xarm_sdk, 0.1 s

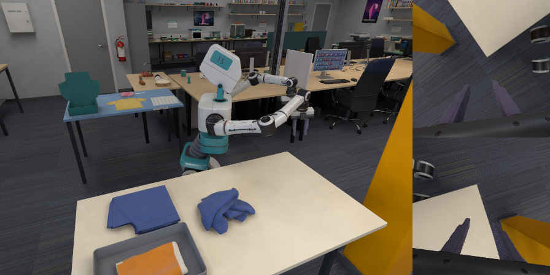R 574 -129 978, 14 14 -98, 99 3 14, 55. L 568 94 977, 14 -6 -99, -99 -3 -13, 55. Base. Camera 119 -1529 1635, -8 89 -46, 100 10 1
right.set_servo_cartesian([574.4, -129.1, 977.6, 171.8, -8.0, 92.8])
right.set_gripper_position(364)
left.set_servo_cartesian([568.1, 93.6, 976.9, -172.3, -3.9, -88.8])
left.set_gripper_position(362)
base.move(0.0, 0.0, 0.0)

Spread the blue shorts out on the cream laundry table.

right.set_servo_cartesian([574.7, -129.4, 977.3, 171.9, -8.0, 92.8])
left.set_servo_cartesian([568.5, 93.4, 976.7, -172.2, -3.9, -88.8])
base.move(7.1, -1.0, -7.0)
